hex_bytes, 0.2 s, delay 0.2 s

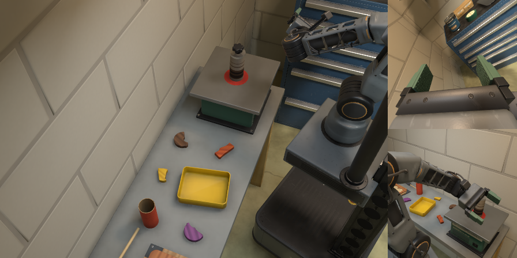R 360 909 1149, 40 21 89, 78 43 -45, 94. Camera 1287, -3 79 61, 100 4 0

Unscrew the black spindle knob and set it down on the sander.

7847A67C468B786BDB105
